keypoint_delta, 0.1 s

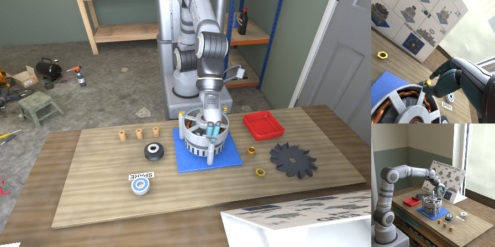R 63 394 393, 1 100 3, -7 3 -100, 11, tips 14 22 104, 13 56 105, 6 36 59. Base. Camera 527, -1 67 74, 100 1 0

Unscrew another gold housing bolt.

R502499501511501486483500506t500500500i500499500m500500503 B500500500
